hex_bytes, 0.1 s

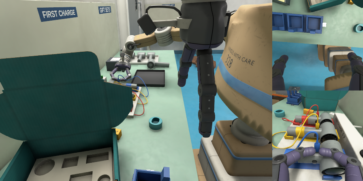R -113 348 779, -19 42 -89, -98 -10 17, 6, tips 0 -12 131, 0 10 131. L 88 146 239, 0 100 0, 4 0 100, 126, tips 0 75 146, 0 -74 147. Base. Camera 419, -2 47 88, 100 5 0

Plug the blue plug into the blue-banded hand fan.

800800800800800800FFF8008117F5800800800800800800800800800000800800800800800800800800800
